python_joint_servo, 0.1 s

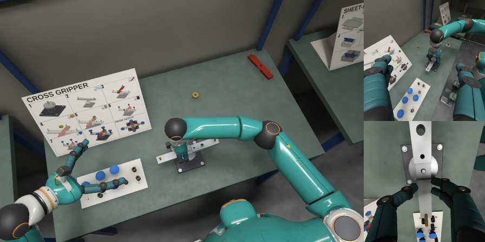R joints 97 13 -66 70 -96 99 75, 446 94 95, -3 -6 -100, -100 -1 3, 24, tips 0 -21 144, 12 20 146, -12 20 146. L joints 36 73 35 105 -62 95 -108, 387 339 404, 45 -75 -48, -86 -51 -2, 126, tips 0 75 145, 12 -74 147, -12 -74 147. Torso joints 476. Base. Camera 139 196 1108, 39 -13 -91, -31 -95 1
right.servo_j([1.689, 0.223, -1.160, 1.221, -1.672, 1.720, 1.311])
right.gripper.move(0.024)
right.move_thumb(0.000, -0.021, 0.144)
right.move_index(0.012, 0.020, 0.146)
right.move_middle(-0.012, 0.020, 0.146)
left.servo_j([0.622, 1.268, 0.608, 1.828, -1.075, 1.650, -1.889])
left.gripper.move(0.126)
left.move_thumb(0.000, 0.075, 0.145)
left.move_index(0.012, -0.074, 0.147)
left.move_middle(-0.012, -0.074, 0.147)
torso.move(0.476)
base.move(0.000, 0.000, 0.000)

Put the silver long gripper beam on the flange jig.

right.servo_j([1.681, 0.222, -1.168, 1.221, -1.678, 1.715, 1.311])
right.gripper.move(0.009)
right.move_thumb(0.000, 0.004, 0.133)
right.move_index(0.012, -0.001, 0.137)
right.move_middle(-0.012, 0.000, 0.138)
left.servo_j([0.622, 1.268, 0.607, 1.828, -1.076, 1.649, -1.889])
